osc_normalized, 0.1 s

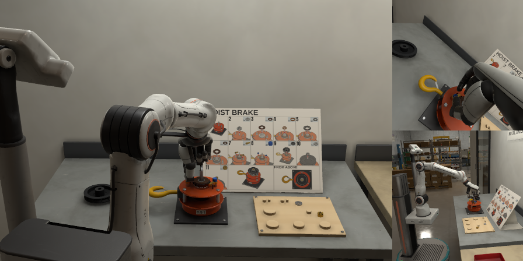R 619 39 942, 1 -1 -100, 93 36 1, 7, tips 24 46 155, 25 87 157, 9 62 102, -14 56 91, -30 55 82. Base. Camera -734 -374 1648, 90 26 -36, 27 -96 0

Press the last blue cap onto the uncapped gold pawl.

[-0.001, 0.000, 0.087, 0.000, 0.000, 0.000, 0.90, 0.000, 0.000, 0.000, 0.000, 0.000, 0.000, 0.000, 0.000, 0.000, -0.001, 0.002, 0.011, 0.000, 0.000, 0.000, 0.000, 0.000, 0.000]
